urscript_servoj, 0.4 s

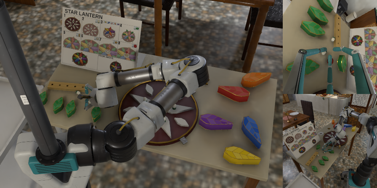R joints 98 51 -110 134 -146 54 -47, 513 -48 48, 62 37 -69, 74 -57 36, 25, tips 0 -19 200, 17 10 199, -16 9 199. Torso joints 293. Base. Camera -511 -263 1304, 63 -2 -78, -8 -100 -4
servoj([1.7191, 0.8966, -1.9187, 2.3422, -2.5413, 0.9465, -0.8196])
rq_move(218)
set_thumb([0.000, -0.019, 0.200])
set_index([0.017, 0.010, 0.199])
set_middle([-0.016, 0.009, 0.199])
set_torso([0.293])
set_base([0.000, 0.000, 0.0000])

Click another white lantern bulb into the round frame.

servoj([1.6880, 0.8826, -1.9329, 2.3319, -2.5949, 0.9462, -0.7920])
rq_move(219)
set_thumb([0.000, -0.019, 0.199])
set_index([0.016, 0.010, 0.199])
set_middle([-0.016, 0.009, 0.200])
set_base([0.000, 0.000, 0.0003])
